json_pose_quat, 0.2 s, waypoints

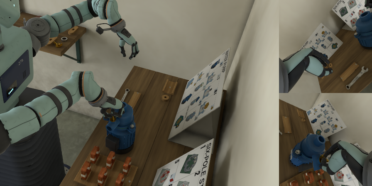R 514 -73 211, -1 -1 -100, 90 43 -1, 0, tips 15 31 90, 16 46 92, 6 37 54. L 481 238 267, 0 1 -100, -99 14 0, 16, tips 13 -25 105, 18 -53 105, 3 -54 105. Base. Camera 702 -717 938, -12 74 -67, 97 23 8
{"right": {"position": [0.514, -0.073, 0.211], "rotation": [0.002, -0.536, -0.844, 0.005], "gripper": 0.000, "thumb": [0.015, 0.031, 0.090], "index": [0.016, 0.046, 0.092], "middle": [0.006, 0.037, 0.054]}, "left": {"position": [0.481, 0.238, 0.267], "rotation": [0.002, -0.657, 0.754, 0.003], "gripper": 0.016, "thumb": [0.013, -0.025, 0.105], "index": [0.018, -0.053, 0.105], "middle": [0.003, -0.054, 0.105]}, "base": [0.000, 0.000, 0.000]}

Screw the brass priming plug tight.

{"right": {"position": [0.513, -0.076, 0.211], "rotation": [0.000, -0.700, -0.714, 0.003], "thumb": [0.015, 0.038, 0.087], "index": [0.017, 0.037, 0.087], "middle": [0.006, 0.037, 0.053]}, "left": {"position": [0.481, 0.237, 0.267], "rotation": [0.003, -0.657, 0.754, 0.003], "thumb": [0.012, -0.025, 0.105]}}
